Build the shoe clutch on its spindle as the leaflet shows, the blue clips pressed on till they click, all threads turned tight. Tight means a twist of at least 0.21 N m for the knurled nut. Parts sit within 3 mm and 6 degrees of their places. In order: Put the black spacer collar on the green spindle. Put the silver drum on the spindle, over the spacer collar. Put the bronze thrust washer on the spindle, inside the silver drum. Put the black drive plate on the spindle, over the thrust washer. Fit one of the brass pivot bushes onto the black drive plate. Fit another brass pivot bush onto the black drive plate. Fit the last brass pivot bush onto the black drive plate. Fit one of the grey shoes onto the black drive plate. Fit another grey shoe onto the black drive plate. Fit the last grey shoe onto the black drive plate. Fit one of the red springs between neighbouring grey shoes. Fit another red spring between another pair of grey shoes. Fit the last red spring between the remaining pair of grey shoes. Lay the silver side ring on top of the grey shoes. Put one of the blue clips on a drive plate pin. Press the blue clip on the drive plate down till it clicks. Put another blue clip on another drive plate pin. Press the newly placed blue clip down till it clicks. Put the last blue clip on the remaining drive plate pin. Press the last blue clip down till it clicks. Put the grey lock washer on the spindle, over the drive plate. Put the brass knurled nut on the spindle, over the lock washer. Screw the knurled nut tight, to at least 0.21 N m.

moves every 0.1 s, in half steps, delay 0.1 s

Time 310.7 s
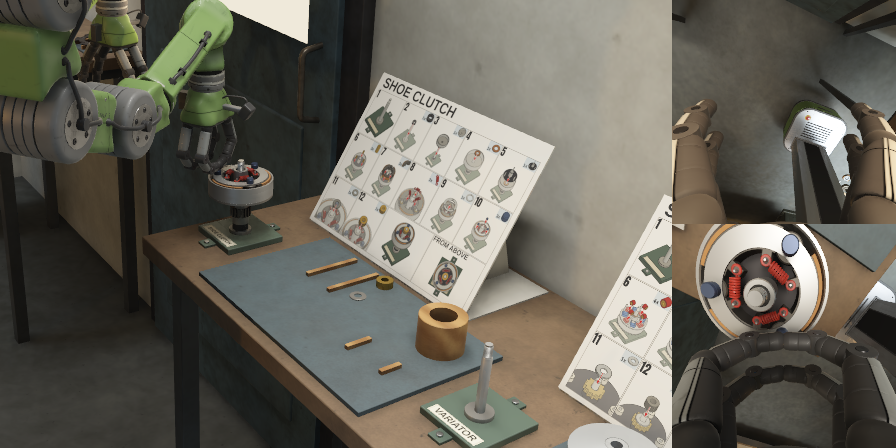C525 R453658635501600501457501410000t519495629i518505629m482505630r482493630e428611563 L399646706500600500581500442126t518574647i518426647m482426647r482574647e372606637

R499490498t500496500i500503499m500502498r500498498
Rt500490501i500511501m500511500r500491500
Rt500490501i500511501m500511501r500490501
hold
hold
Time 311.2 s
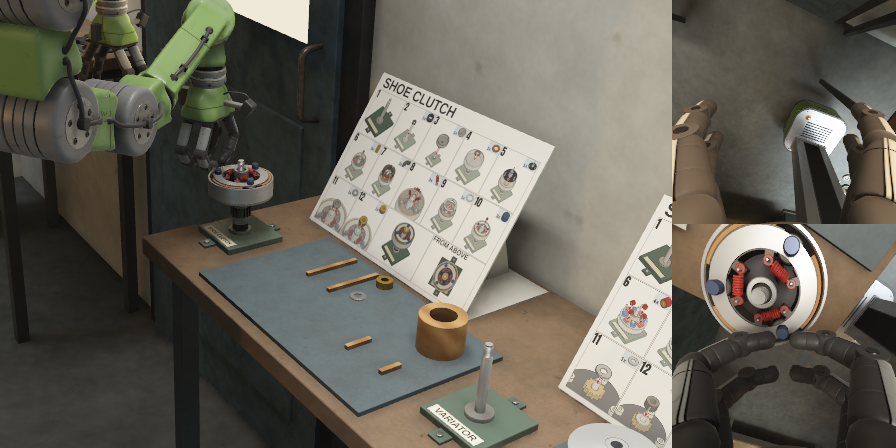C525 R453656636500600501457501410014t519484631i518514630m482514630r482486630e429610563 L399646706500600500581500442126t518574647i518426647m482426647r482574647e372606637

R501506498
R501514498t500506500i500497500m500497500r500503500
R499512496i500495500m500495500r500505500
R499508496i500495500m500495500r500505500
Rt500499500i500495500m500495500r500505500
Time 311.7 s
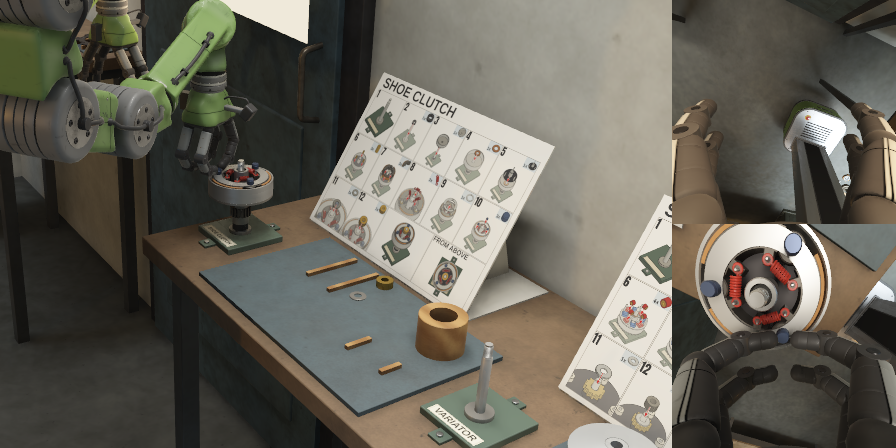C525 R453658636500600501457501410008t519488631i518512631m482512631r482488631e429611563 L399646706500600500581500442126t518574647i518426647m482426647r482574647e372606637

Ri500499500m500495500r500505500
Rm500495500r500505500
Ri500501500m500495500r500505500
R500500494500494500500t500502499i500497498m500498498r500502498
R498500491500488500500t500506497i500491495m500493495r500507495
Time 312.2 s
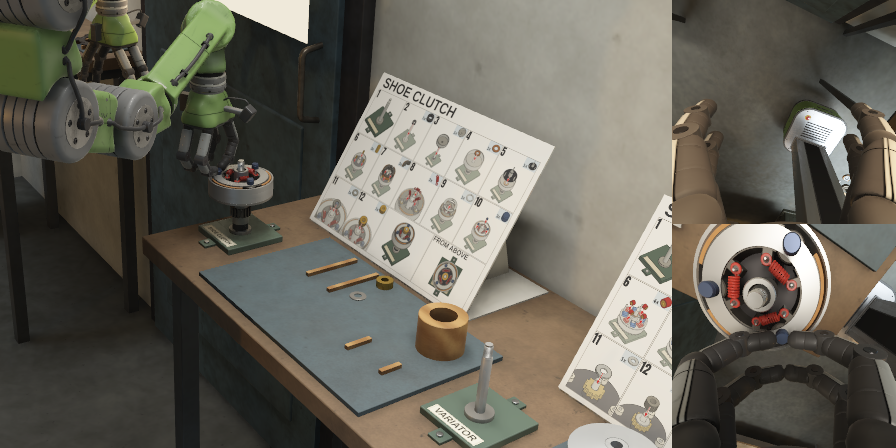C525 R453659635500600501457501410009t519487631i518511631m482507631r482493631e429612563 L399646706500600500581500442126t518574647i518426647m482426647r482574647e372606637

R499500489500486500500t500509495i500486492m500488491r500512491
R499500489500484500500t500507496i500490495m500491494r500509494
R499500487500484500500t499508495i500489494m500491494
R499500487500486500500m500490494r500510494
Rt500509495i500488493m500489493
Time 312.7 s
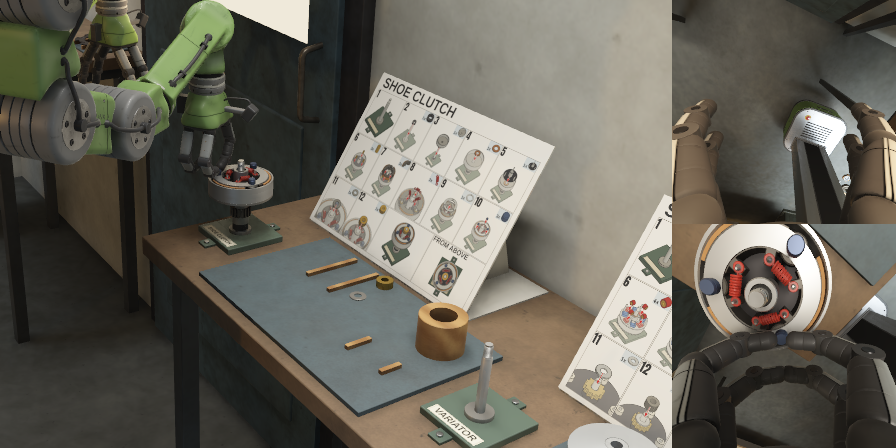C525 R453659634500600500470500405007t518487630i518510630m482506629r482494629e428611562 L399646706500600500581500442126t518574647i518426647m482426647r482574647e372606637

Ri500487493r500511493
Rt500510494i500486492m500488492r500512492
hold
Rt500507496i500489494m500490494r500509494
R499498498t500503499i500496499m500497499r500503499
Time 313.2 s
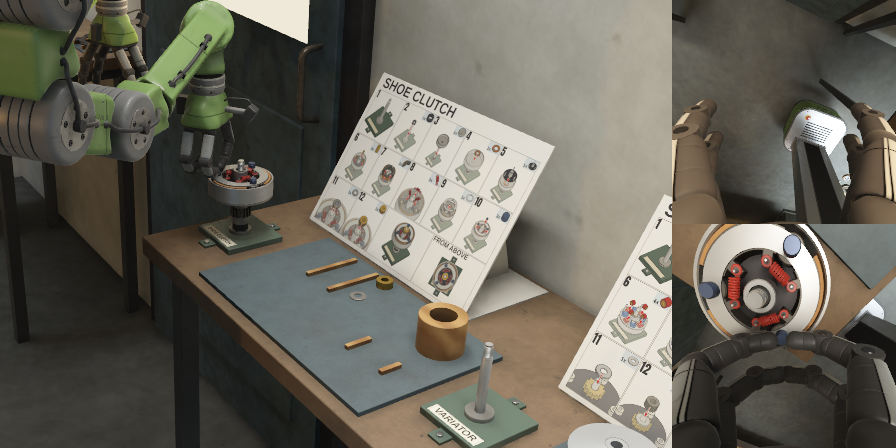C525 R453659633500600500472500404007t518487630i518510630m482505629r482494629e428611561 L399646706500600500581500442126t518574647i518426647m482426647r482574647e372606637

R498496499t500499500i500501500m500501500r500499500
Rt500498500m500502500r500498500
Rt500497500i500502500m500502500r500498500
Rt500497500i500503500m500502500r500498500
R501496498t500495500i500505500m500507500r500493500
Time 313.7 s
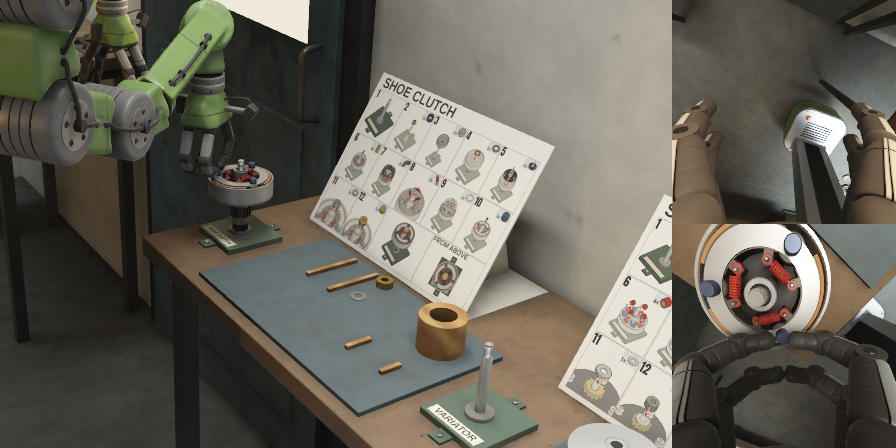C525 R452658633500600500472500404012t518484630i518512630m482508630r482492629e428611561 L399646706500600500581500442126t518574647i518426647m482426647r482574647e372606637

R501488498t500498500m500508501r500492501
R501478496t500501500i500502500m500506501r500495501
R505470491500514500500t500497500i500506500m500508501r500492501
R512468487500532500500t500496500m500507500
R520476481500554500500
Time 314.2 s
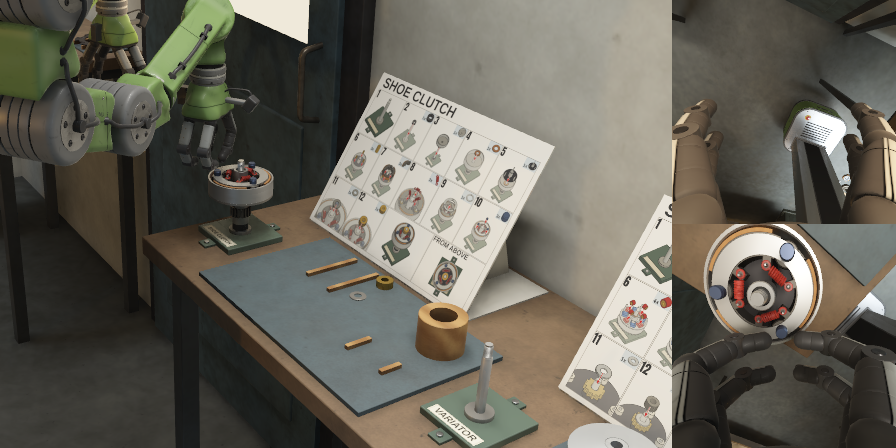C525 R454653632500600501462501408023t518480630i518519630m482519631r482481630e429609561 L399646706500600500581500442126t518574647i518426647m482426647r482574647e372606637

R525484476500572500500
R528488475500580500500r500499500
R530488475500580500500
R530488475500580500500e510498493
R528490473500580500500
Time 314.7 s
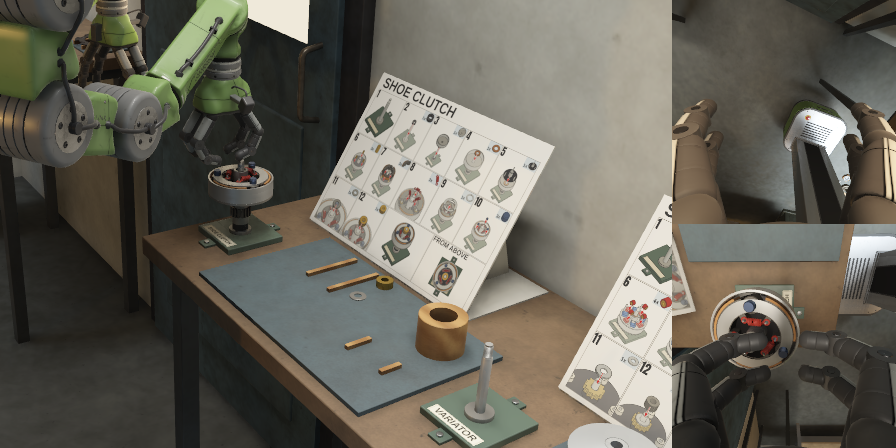C525 R460650627500600501415501447027t518478630i518521630m482521630r482479630e430610559 L399646706500600500581500442126t518574647i518426647m482426647r482574647e372606637

R528492473500580500500
R528496473500580500500
R528496475500578500500
R530500473500578500500
R546512461498576499500
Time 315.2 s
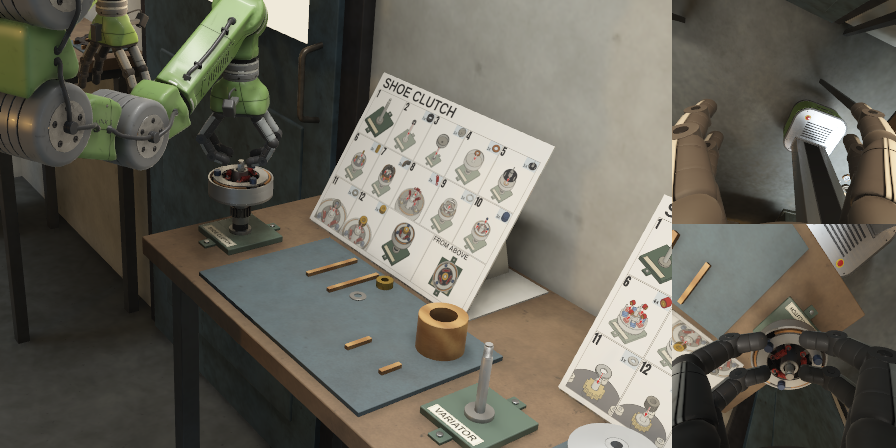C525 R469649620501600501403500525027t518478630i518521630m482521630r482479631e433613556 L399646706500600500581500442126t518574647i518426647m482426647r482574647e372606637

R565524447500574500500
R576536436500576500500
R579548433500578500500
R581554433500580500500
R581554433500580500500
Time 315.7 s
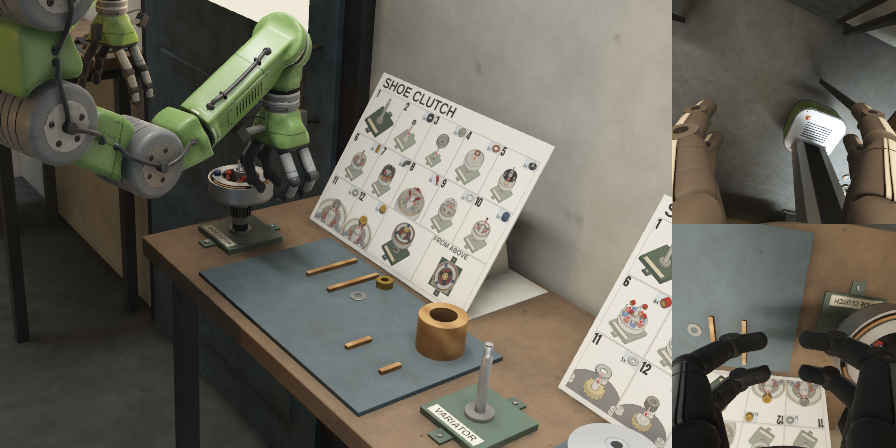C525 R486658607500600500436500577027t518478630i518521630m482521630r482479631e438620552 L399646706500600500581500442126t518574647i518426647m482426647r482574647e372606637

R582554431500580500500
R582554431501580498500
R581552433499580498500
R579552435499578498500
R574550438501574498500
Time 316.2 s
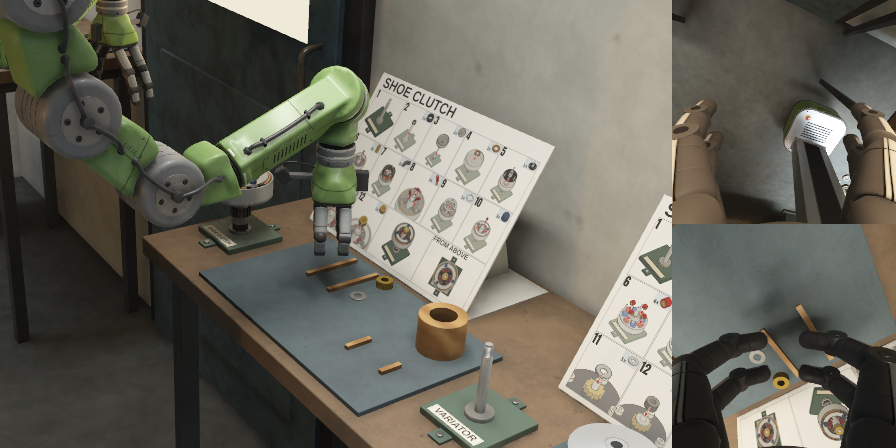C525 R508672590500600500504500600027t518478630i518521630m482521630r482479631e446627547 L399646706500600500581500442126t518574647i518426647m482426647r482574647e372606637

R566546444501566498500
R549534458501550498500
R533522472501534498500
R516508486501518498500
R504500495
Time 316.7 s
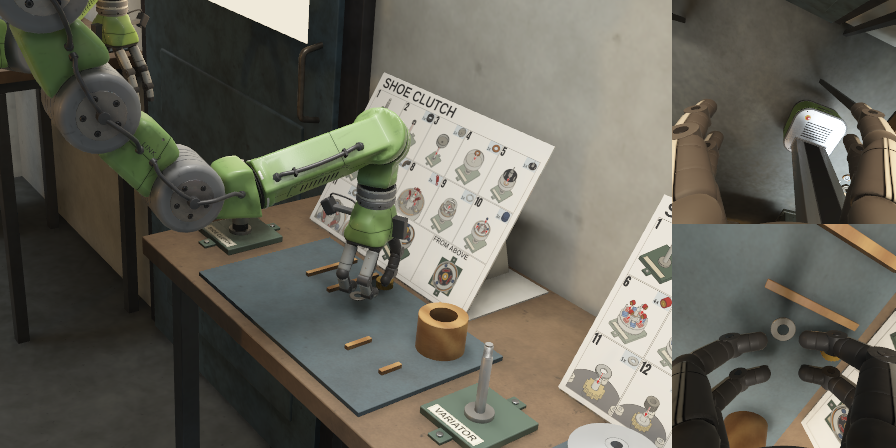C525 R522682579500600500550500587027t518478630i518521630m482521630r482479631e454626543 L399646706500600500581500442126t518574647i518426647m482426647r482574647e372606637

hold
hold
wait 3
R498500499
hold
hold
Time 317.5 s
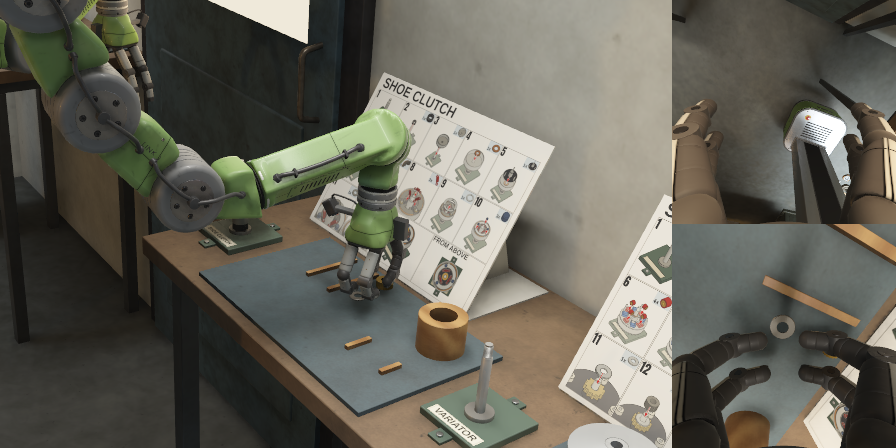C525 R522682579500600500550500587027t518478630i518521630m482521630r482479631e454626543 L399646706500600500581500442126t518574647i518426647m482426647r482574647e372606637

hold
R498512499e503512503
R498524499
R499524498
R501512498
R497510497
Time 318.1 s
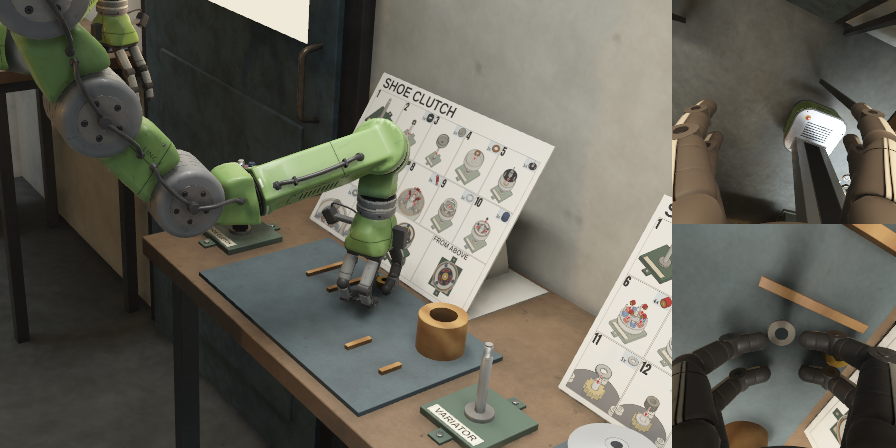C525 R522686579500600500550500587027t518478630i518521630m482521630r482479631e453628543 L399646706500600500581500442126t518574647i518426647m482426647r482574647e372606637

R497506497
hold
hold
Rt500503500i500498500m500498500r500502500
Rt500505500i500495500m500495500r500505500
hold
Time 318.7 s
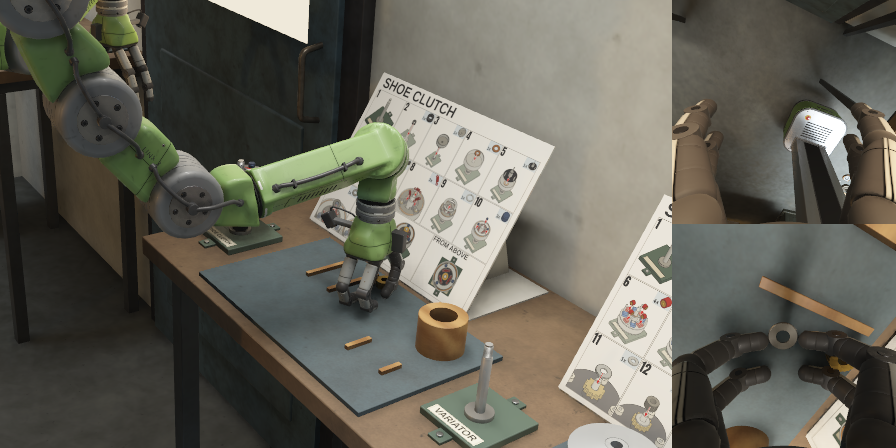C525 R522687579500600500550500587024t518480630i518520630m482520630r482480630e453629543 L399646706500600500581500442126t518574647i518426647m482426647r482574647e372606637

Rt500503500i500495500m500495500r500505500
Rt500500499i500498499m500499499r500501499
Rt500502498i500495497m500497498r500503498
hold
Rt500504499i500494498m500497499r500503499
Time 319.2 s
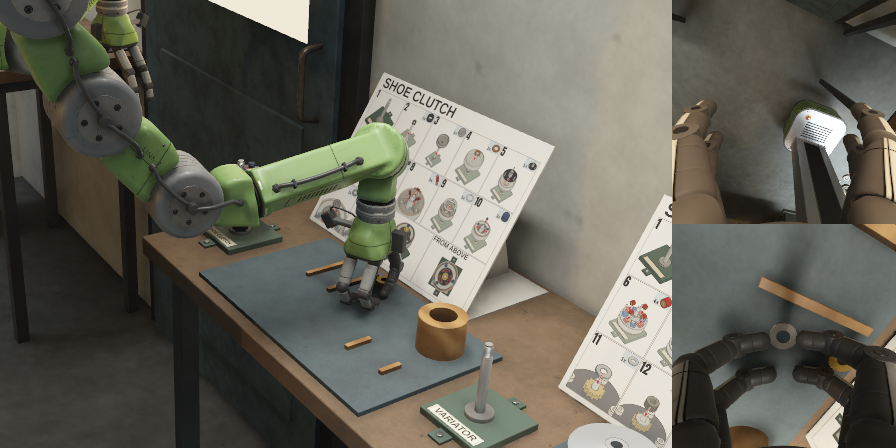C525 R522687579500600500550500587021t518481630i518518630m482515629r482485629e453629543 L399646706500600500581500442126t518574647i518426647m482426647r482574647e372606637

hold
Rm500498500r500502500
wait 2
R500492500
R498482501
R489466509
R476456520500498500500
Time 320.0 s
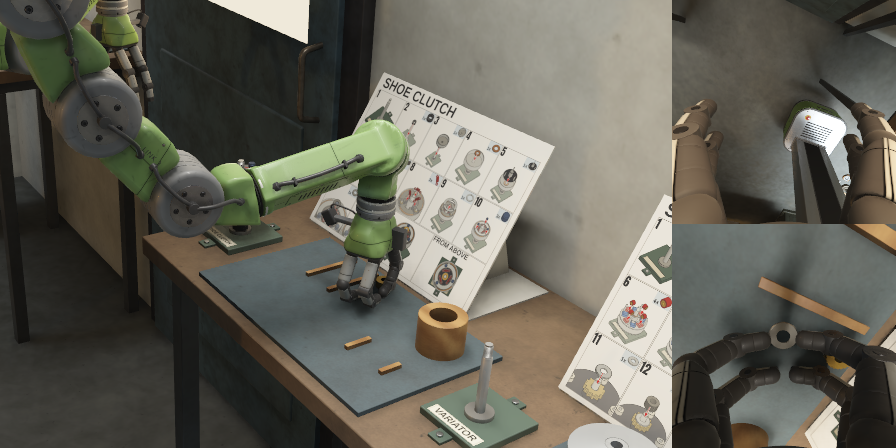C525 R522685579500600500550500587021t518481631i518518631m482512628r482488628e453628543 L399646706500600500581500442126t518574647i518426647m482426647r482574647e372606637

R457444542500496500500
R437442561498494501500
R429440574499494502500
R427442575499494502500
R428442573500494500500
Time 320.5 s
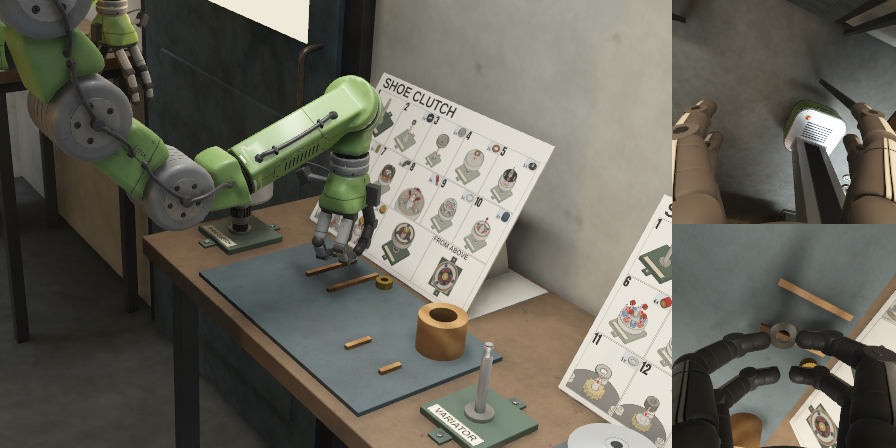C525 R510672591500600500547500588021t518481631i518518631m482512628r482488628e449628548 L399646706500600500581500442126t518574647i518426647m482426647r482574647e372606637

R428440573500492500500
R428442573499492502500
R428442573501494502500
R426450573501494502500
R425458575499492502500
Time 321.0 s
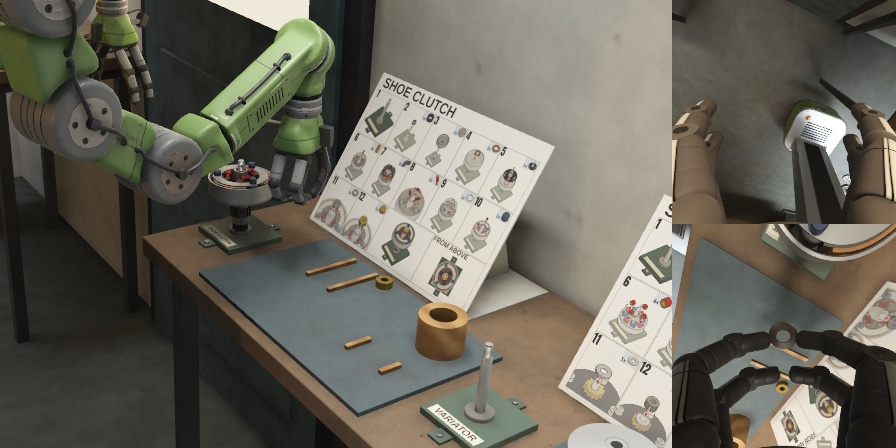C525 R491657611500600500541500591021t518481631i518518631m482512628r482488628e444622557 L399646706500600500581500442126t518574647i518426647m482426647r482574647e372606637

R428474573500492500500
R433486568502494501500
R449494550
R466498532502498501500
R484500514
